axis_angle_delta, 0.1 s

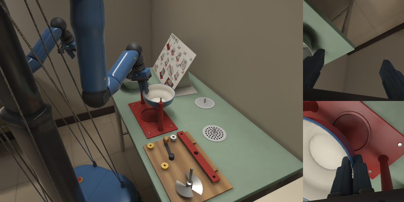R 332 -272 145, 0 -22 -98, 0 98 -22, 8. L 400 176 242, 38 -2 -92, 6 100 0, 94. Base. Camera -483 -642 721, 75 31 -58, 37 -93 -2

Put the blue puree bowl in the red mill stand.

right position: -1.5 3.4 -3.3; rotation: 0.22 0.68 -0.70 0.7; gripper: 0.0
left position: 0.0 0.0 0.0
base: 0.0 0.0 0.0
